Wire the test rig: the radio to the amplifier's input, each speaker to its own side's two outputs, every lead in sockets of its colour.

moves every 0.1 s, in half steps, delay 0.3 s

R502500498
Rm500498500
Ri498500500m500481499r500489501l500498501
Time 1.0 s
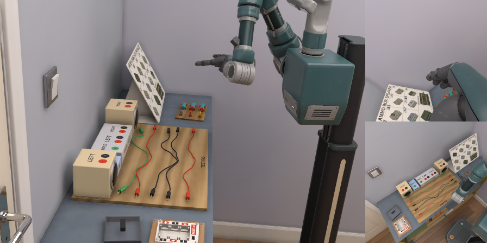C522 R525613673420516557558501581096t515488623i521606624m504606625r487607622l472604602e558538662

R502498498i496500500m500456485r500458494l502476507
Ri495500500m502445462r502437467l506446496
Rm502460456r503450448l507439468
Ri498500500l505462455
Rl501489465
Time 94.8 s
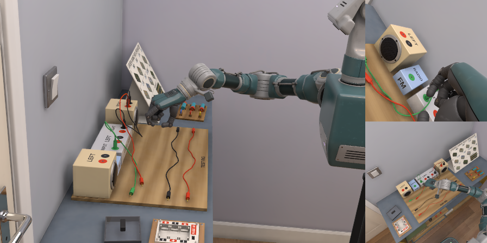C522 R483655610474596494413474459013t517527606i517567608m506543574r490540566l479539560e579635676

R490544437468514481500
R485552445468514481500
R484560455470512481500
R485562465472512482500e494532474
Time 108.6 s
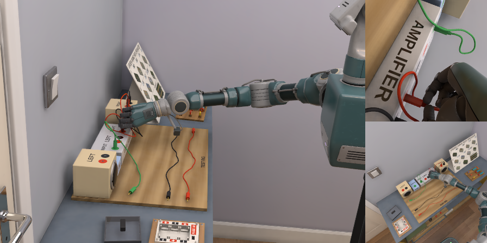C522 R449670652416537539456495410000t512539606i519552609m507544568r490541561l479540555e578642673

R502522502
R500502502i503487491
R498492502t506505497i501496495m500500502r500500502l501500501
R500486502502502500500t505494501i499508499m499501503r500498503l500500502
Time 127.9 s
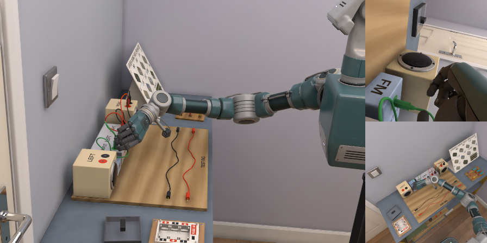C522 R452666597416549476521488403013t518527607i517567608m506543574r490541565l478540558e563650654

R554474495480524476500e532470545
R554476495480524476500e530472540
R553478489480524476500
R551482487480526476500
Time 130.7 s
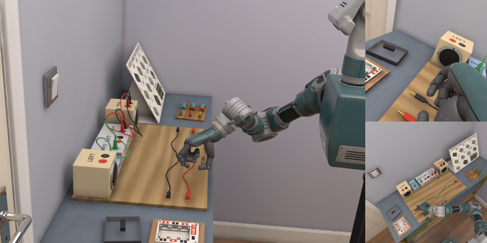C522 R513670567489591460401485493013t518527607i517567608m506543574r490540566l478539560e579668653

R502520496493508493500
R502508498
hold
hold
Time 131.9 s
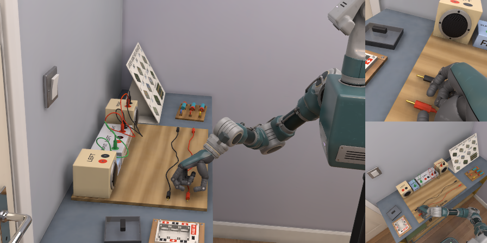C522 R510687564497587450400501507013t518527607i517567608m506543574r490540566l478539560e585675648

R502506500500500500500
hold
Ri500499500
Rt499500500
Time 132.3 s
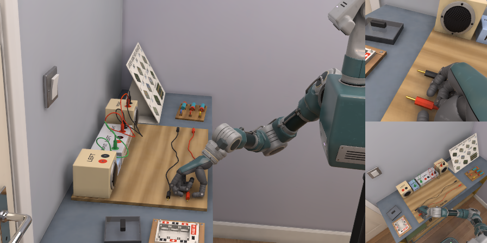C522 R510691564497586450400500507013t518528606i517567608m506543574r490540566l478539560e586676648

Rt499502500i500497500
R502502498t499505500i500495500
R502498498
Ri500495500
Ri501495500
Ri501495500
Rt500502500i501495500
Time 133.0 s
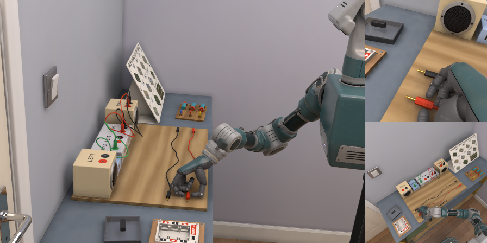C522 R510691564497587450400501507008t518530606i518564608m506543574r490540566l478539560e586676648

Rt500503500i500495500
Rt500503500i499500500
Rt500501499i500498498
Rt501503498i501495497m500500497r500501498l501501498
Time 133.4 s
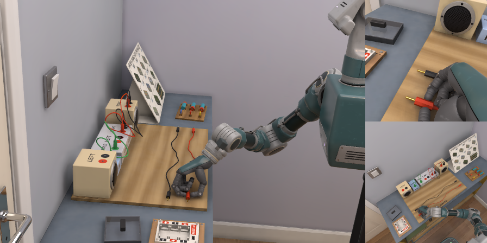C522 R510691564497587450400501507003t517533606i519558608m506543574r490540566l478539560e586676648

Rt501506497i502492496r500500497
R502494500t501509495i502491495m500500497r500500497l501500497
R502488500m500500497r500500497l500500498
R500476498502496504500t501510495i501490494m500500497r500500497l500500498
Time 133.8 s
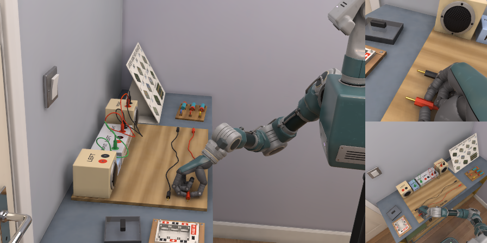C522 R510691564497587450400501507002t517534606i518557608m506543573r490540565l479539559e586676648

R498466496507492507500m500500497r500500497l500500498
R493452495511486513500m500500497r500500497l501501498
R490446495516480517500m500500497l501501498
R486440495520476520500m500500497r500501497l500501498e459460516
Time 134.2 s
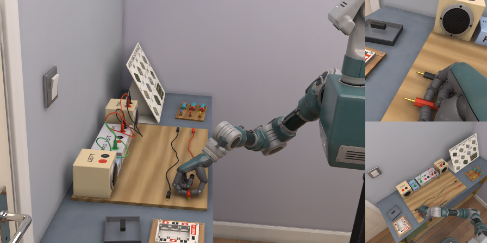C522 R510689564497587450400500506000t517535605i519556607m506543569r490540562l479540556e585676648

R484440495520474522500e457456516
R478442496520472524500m500501498l500501498
R474446496520472522500
R470448497522474522500m500501498r500501499l500501499
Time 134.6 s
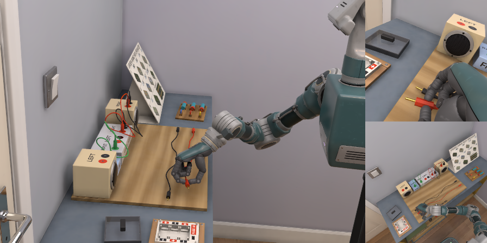C522 R508678564493591459401489493000t517535605i519556607m506543565r490540559l479541553e579670650

R467450495520474524500
R465452495520474524500
R462454497520474524500r499501499
R459456496520474522500
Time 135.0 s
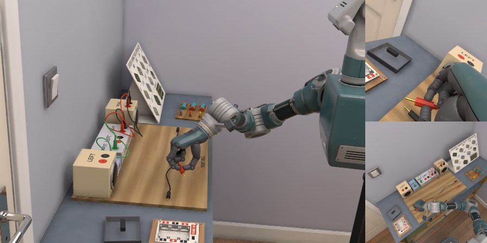C522 R502667564484594470407476471000t517535605i519556607m506545563r490541557l479542551e570661652

R457460496520474522500
R455462496522474522500
R456464498522472524500
R454466498520472524500
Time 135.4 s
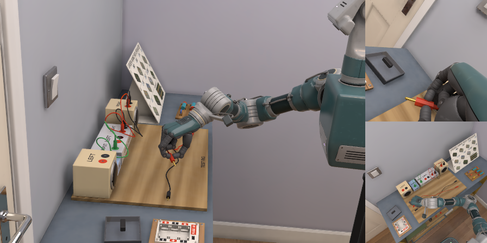C522 R493658564473594480420466451000t517535605i519556607m506545562r490542556l478542551e563653652

R452470498520474524500
R449472496520474522500
R449474496520474522500
R448476499520474524500
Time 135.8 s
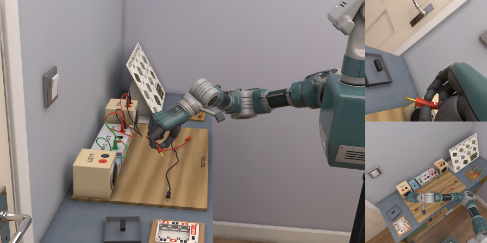C522 R483650564460591488437463431000t517535605i519556607m506545562r490542556l478542551e558645652

R446480501522472524500
R446484501522472522500
R446488499520472522500
R446496499520474524500
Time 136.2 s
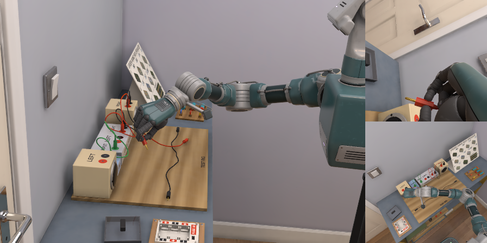C522 R472645564448585492457465417000t517535605i519556607m506545562r490542556l478542551e554638651

R444500501520474524500
R446508501522472524500
R446512501522472524500
R454524500522472524500
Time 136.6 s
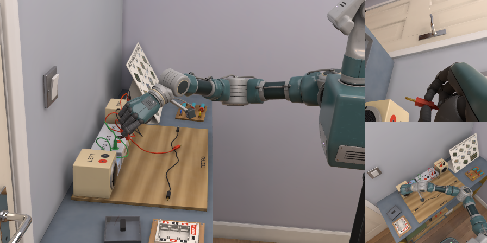C522 R460642564436576492479473406000t517535605i519556607m506545562r490542556l478542551e550632647

R460534500520474522500
R470540499518478520500
R480536498514482517500
R490526499509488511500
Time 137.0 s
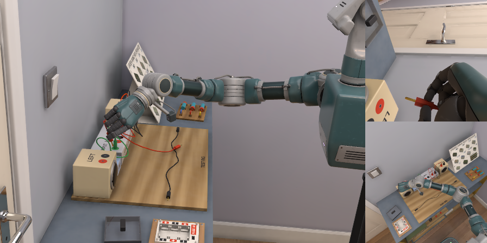C522 R448645565425566489501486401000t517535605i519556607m506545562r490542556l478542551e546631641

R496516500507494505500
R500506498
hold
hold
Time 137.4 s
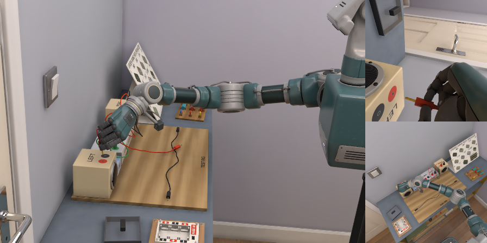C522 R442652565420558486515496401000t517535605i519556607m506545562r490542556l478542551e545635636

hold
R506504497498500502500
R510510495496500504500
R512512497496500504500
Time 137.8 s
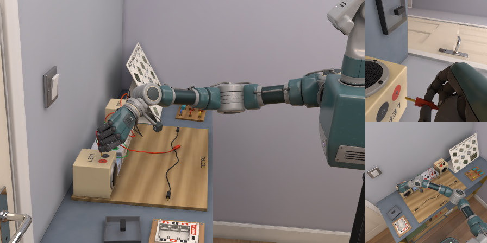C522 R442653565419558486516498401000t517535605i519556607m506545562r490542556l478542551e545635636

R508508497498500504500
R506506497
R504508498
R502508498
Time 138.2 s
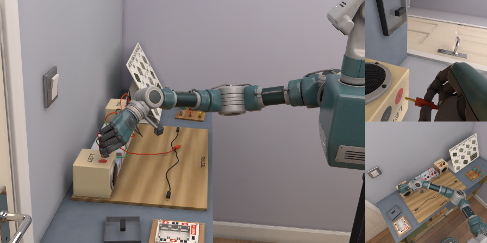C522 R443655564418556485516496401000t517535605i519556607m506545562r490542556l478542551e546637637

R500506498
R500506496
R500506496
R502506498496500504500
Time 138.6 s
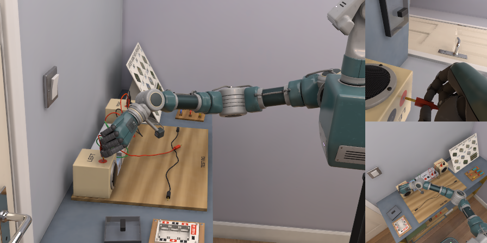C522 R443656565418555485516496401000t517535605i519556607m506545562r490542556l478542551e547639637

R506504499493500511500
R510504501487498517500
R510504501486498519500
R508502499489500515500
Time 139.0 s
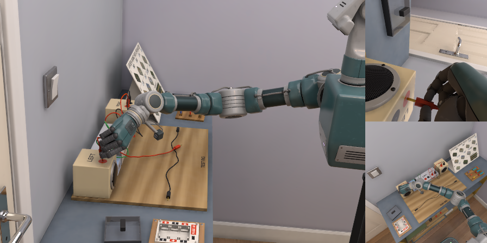C522 R443657564417554484516495401000t517535605i519556607m506545562r490542556l478542551e547640637

hold
hold
hold
hold
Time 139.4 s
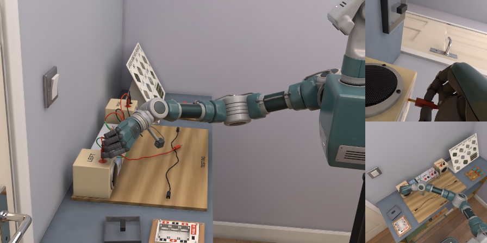C522 R444658565412543480517489402000t516535605i519556607m506545562r490542556l478542551e551647639

hold
R504500496
hold
hold
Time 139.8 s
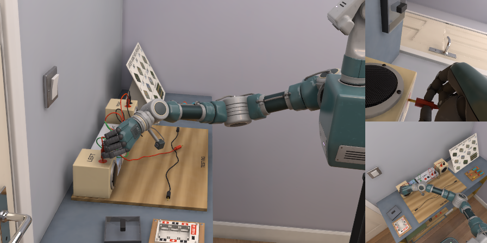C522 R444658565411542480517489402000t516535605i519556607m506545562r490542556l478542551e551647639

hold
R502506496t504515492i503485491m500500501r500501500
R502510496t504519489i504481488
R504514498i504481487
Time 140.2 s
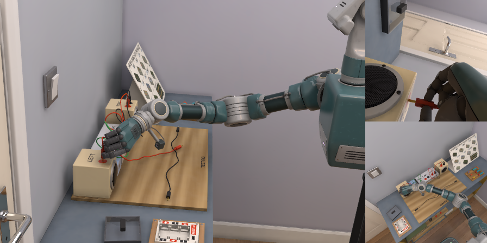C522 R444658565411542480517489402000t516535605i519556607m506545562r490542556l478542551e551647639

R504512496t503516491i503485490
R504504496t501506497i501495497
R502498496t500499500i500501500
R502494496t501498500i500502500
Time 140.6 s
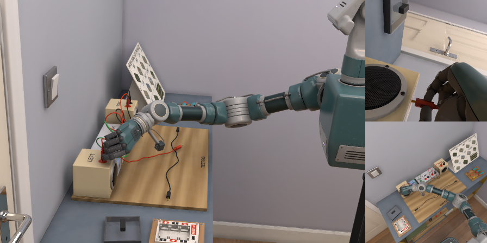C522 R444659565411542480517489402000t516535606i519556608m506545563r490543556l478542551e552648639

R502490496t501498500i500502500
R500476498t500497500i499502499
R500466498t501500500i500497500m500499511r500497510l501497509e490478505
R500468498t501500500i500495500
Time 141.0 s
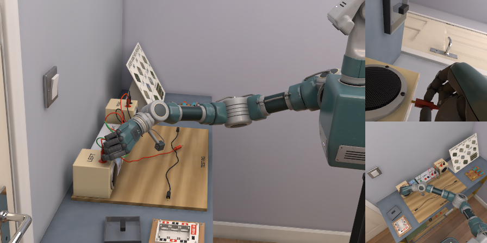C522 R444659565412542480517489402003t516533606i519558608m506545563r490543556l478542551e552648638

R500478500t501500500
Ri500495500
R502496498t501509497i502494496m500500499r500500499l500500499
R502502498t500502501i500498500m500500501r500500501l500500499
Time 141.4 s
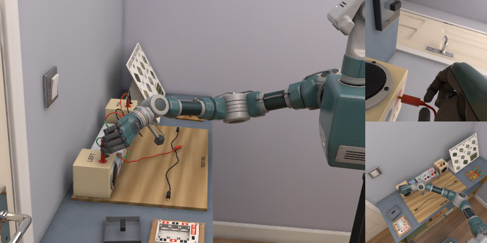C522 R444653565411542480517489402002t517532606i519555608m506543573r490540565l479539559e550645640

R502504498t500504501i501496500m500500501
R504508498t500503501i500497500r500500501
R504512498t500504500i500499499
R504518498t500505500
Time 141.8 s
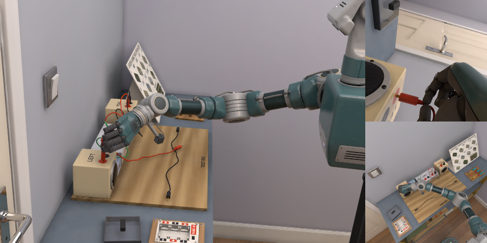C522 R443653565411542480517489402000t517535606i520551608m506543574r490540566l478539559e550644640

R502524498t501507496i501493495m500500499r500500499
R504528500t503513491i503485490m500500497r500500497l501501498
R504530500t505520486i505479484
R504536500m500500497r500500497l501500497
